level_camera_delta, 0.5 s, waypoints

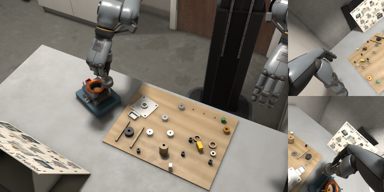R -165 824 783, 1 100 0, -46 1 -89, 0, tips 16 38 123, 24 54 124, 6 45 64, -14 43 56. L 332 721 625, 0 100 0, 56 0 83, 96, tips 17 13 122, 29 -106 123, 6 -107 125, -18 -107 121. Base. Camera 1038, -3 77 64, 100 3 0

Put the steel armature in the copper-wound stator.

R439528560500500500500t505514495i499487494m500500500r500500500 L501500500500500500500 B500500500
